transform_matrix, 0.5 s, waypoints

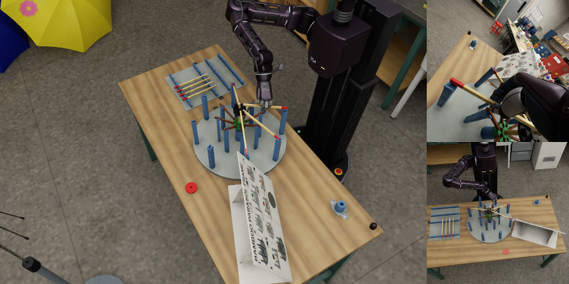R 401 13 213, 1 -1 -100, 46 89 0, 3, tips 12 30 104, 20 46 105, 5 46 106, -8 34 51, -18 34 46. Base. Camera 1045 763 1310, -26 -52 -81, -85 52 -6
matrix: -0.887 0.461 0.011 0.401 0.461 0.887 -0.008 0.013 -0.014 -0.002 -1.000 0.213; gripper: 0.003; thumb: 0.012 0.030 0.104; index: 0.020 0.046 0.105; middle: 0.005 0.046 0.106; ring: -0.008 0.034 0.051; little: -0.018 0.034 0.046
base: 0.000 0.000 0.000

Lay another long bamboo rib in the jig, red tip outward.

matrix: -0.886 0.464 0.012 0.401 0.464 0.886 -0.010 0.013 -0.016 -0.003 -1.000 0.208; gripper: 0.000; thumb: 0.013 0.034 0.103; index: 0.020 0.044 0.105; middle: 0.006 0.044 0.105; little: -0.018 0.033 0.048
